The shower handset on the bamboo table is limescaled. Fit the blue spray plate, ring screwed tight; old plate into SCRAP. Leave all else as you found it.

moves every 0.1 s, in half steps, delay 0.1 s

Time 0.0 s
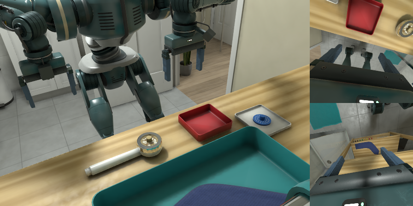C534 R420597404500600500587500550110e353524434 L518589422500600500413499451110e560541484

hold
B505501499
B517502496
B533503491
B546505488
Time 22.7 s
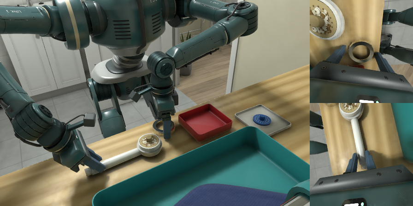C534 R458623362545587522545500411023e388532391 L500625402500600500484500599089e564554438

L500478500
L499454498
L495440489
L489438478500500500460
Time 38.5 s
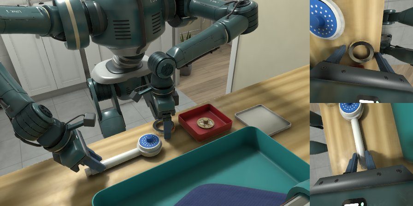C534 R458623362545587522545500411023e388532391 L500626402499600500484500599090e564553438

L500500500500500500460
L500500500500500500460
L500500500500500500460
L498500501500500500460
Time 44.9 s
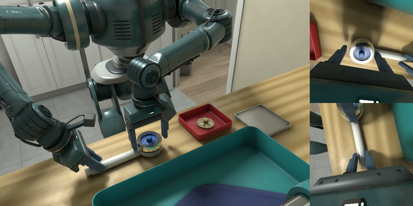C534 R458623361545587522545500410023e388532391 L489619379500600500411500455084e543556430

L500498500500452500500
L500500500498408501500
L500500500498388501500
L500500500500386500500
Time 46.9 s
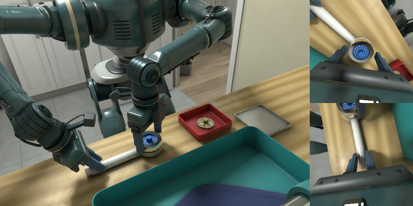C534 R458623362545587522545500411023e388532391 L489618379500600500542500591084e543554430

L500500500498432501460
L500500500498476501460
L500500500500496500460
L500500500500500500490
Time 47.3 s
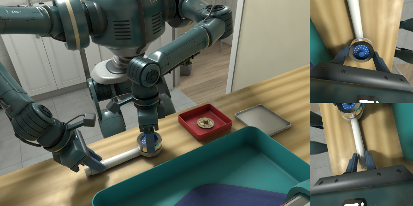C534 R458623362545587522545500411023e388532391 L489619379500600500492500600070e543553430

L500500500500500500490
L500500500500500500490
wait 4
L500500500502550499500
L500500500502598499500
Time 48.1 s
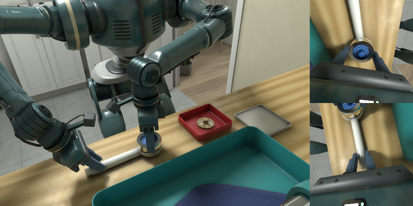C534 R458623362545587522545500411023e388532391 L489619379500600500496500600070e543553430

L500500500502616499500
L500500500502618499500
L501500502502618499500
L501500502502618499500
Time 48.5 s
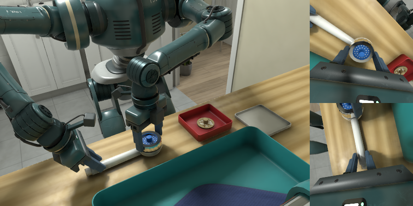C534 R458623362545587522545500411023e388532391 L489619379500600499573501568070e543554430

L501500502502618499500
L503500500502618499500
L503500500503618498500
L503500500503618498500
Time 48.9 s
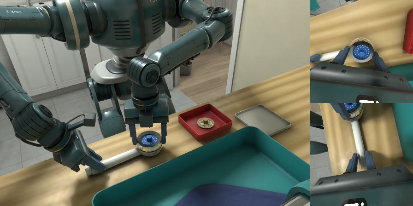C534 R458623362545586523545500411023e388532391 L489619379499600499599501487070e544555430

L503502500502618499500
L504502502502618499500
L504500502500618497500
L504500502500618497500
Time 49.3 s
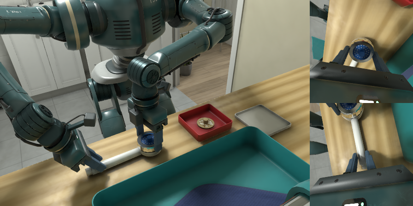C534 R458623362545586522545500411023e388532391 L489619379499600500553500415070e544556430

L504500499502618496500
L504500499500618497500
L504500499500618497500
L503500500500618497500
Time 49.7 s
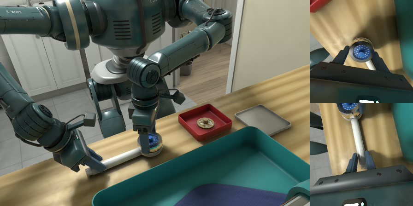C534 R458623362545586522544499410023e388532391 L489619379499600500468499405070e544556430

L503500500500616497500
L503500500502608499500
L503500500502570499500
L502500499499526498514
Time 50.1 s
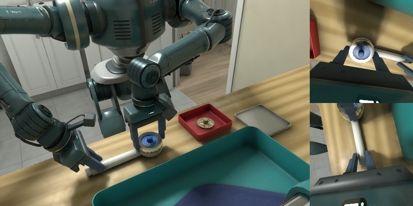C534 R458623361545586522544500410023e387532391 L489619379499600500410499457070e544556430

L502500499499504498500
hold
hold
L500500500500492500500
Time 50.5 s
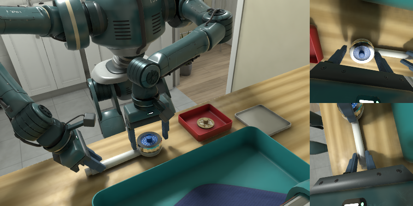C534 R458623362545587522545500410023e388532391 L489619379500600500408500462084e544556430

L500500500500452500500
L500500500500408500500
L498500501500388500500
L498500501498386501500
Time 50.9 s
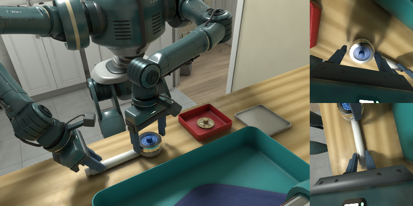C534 R458623362545587522545500410023e388532391 L489619379500600500434500425084e543556430

L500500500497384500500
L502500499500384500500
L500500500500384500500
L498500501498384501500
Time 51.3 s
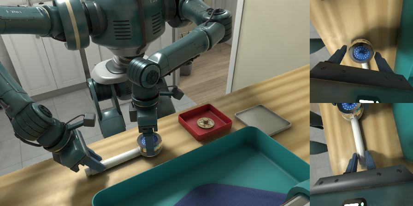C534 R458623362545587522545500410023e388532391 L489619379500600500514500401084e543556430

L500500500497386500500
L502500499499386498500
L500500500500384500500
L500500500498384501500
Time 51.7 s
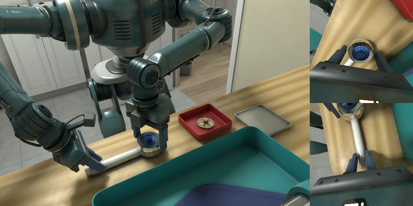C534 R458623362545587522545500410023e388532391 L489619379500600500584500446084e543556430

L500500500498384501500
L500498500500384500500
L500498500499384498500
L500500500499384498500
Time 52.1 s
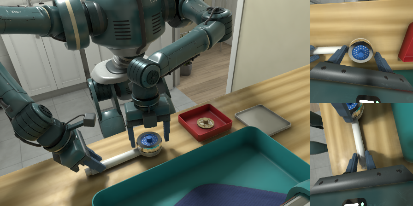C534 R458623362545587522545500410023e388532391 L489619379500600500598500519084e543555430

L500502500498386501500
L500500500498384501500
L500500500500384500500e496490501
L498500501500392500460
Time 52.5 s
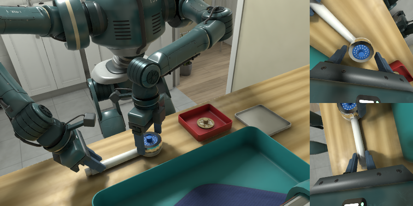C534 R458623362545587522545500410023e388532391 L489619379500600500540500592084e544555430

L500500500500432500460
L500500500500476500460
L500500500500496500460
L500500500500500500490
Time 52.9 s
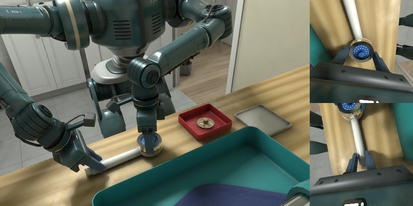C534 R458623362545587522545500411023e388532391 L489619379500600500500500600070e543553430

L500500500500500500490
L500500500500500500490
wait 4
L500500500500546500500
L500500500500590500500
L500500500500608500500
L500500500502608499500
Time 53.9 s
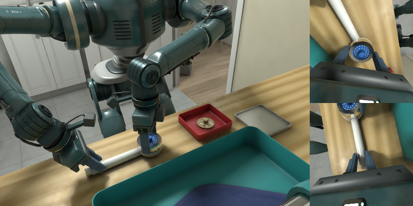C534 R458623362545587522545500411023e388532391 L489619379500600500522500597070e543554430

L500500500502608499500
L501500502502608499500
L501500502502608499500
L503502500502610499500
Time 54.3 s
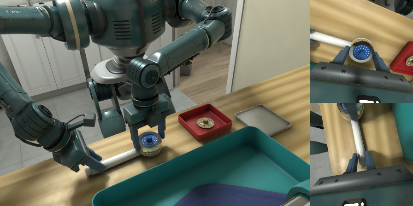C534 R458623362545586523545500411023e388532391 L489619379500600500590500543070e543554430

L503502500502610499500
L503500500502608499500
L503500500502608499500
L503500500503608498500
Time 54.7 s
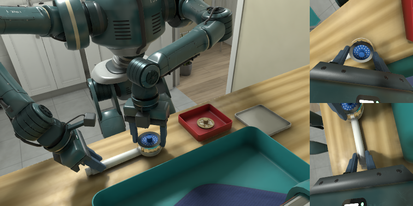C534 R458623362545586523545500411023e388532391 L489619379499600499596500473070e544555430

L504500502503608498500
L504500502502608499500
L504500502502608499500
L503500500500608497500
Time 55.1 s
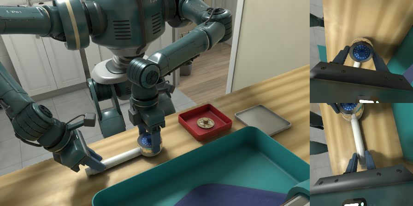C534 R458623362545586523545500411023e388532391 L489619379499600500538500407070e544556430

L503500500500608497500
L504500499502608499500
L504500499503608498500
L503500500502606496500
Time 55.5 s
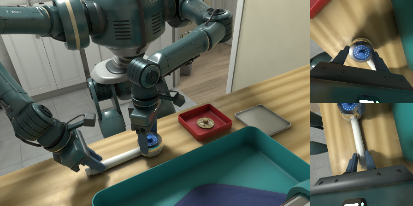C534 R458623362545586522544500410023e388532391 L489619379499600499459499409070e544556430

L501502502500590497500
L501502502502572499500
L501502504502558499490
L500502503502544499490
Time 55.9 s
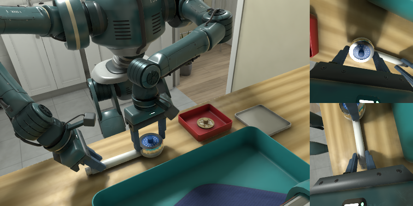C534 R458623362545586522544500410024e387532391 L489619378500600499413499451072e544556430

L500500503502526499490
hold
hold
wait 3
R499500498500498500527 L500500503502506499520
